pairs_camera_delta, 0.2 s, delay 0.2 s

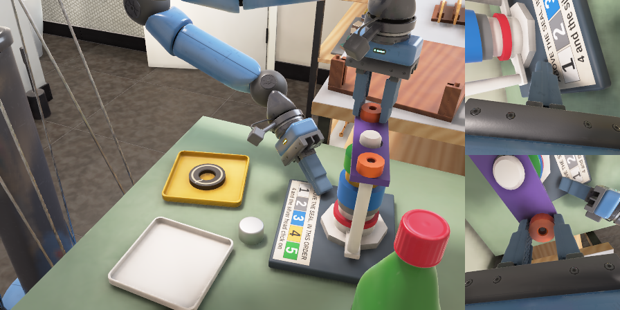R 224 -73 726, 1 81 58, -84 -31 44, 33. L 168 59 849, 43 86 -27, -27 41 87, 0. Base. Camera 1418, -1 -81 -58

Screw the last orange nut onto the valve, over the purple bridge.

R: position x=+2 y=+2 z=+1 rotation rx=+0.5 ry=+40.3 rz=+28.7 grip=-33 | L: position x=+0 y=+7 z=+6 rotation rx=+0.9 ry=-0.4 rz=+0.5 | base forward=+0 left=+0 turn_left=+0.0
